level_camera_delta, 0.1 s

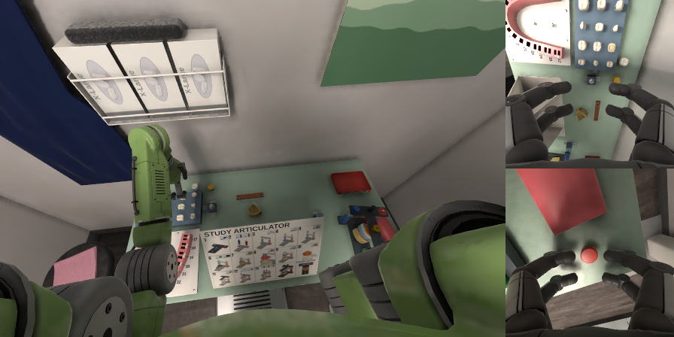R 608 869 125, 0 100 0, 97 0 -26, 36, tips 18 -26 131, 18 26 131, -18 25 130, -18 -26 131. L -270 609 331, 0 100 0, -16 0 99, 49, tips 18 32 130, 18 -32 131, -18 -32 130, -18 32 131. Base. Head -7 56. Camera 1675, 0 83 56, 100 0 0

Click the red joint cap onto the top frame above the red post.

R500507500500500500499i500500500m500500500r500501500 L500500500i500500500m500500500r500500500 B500500500
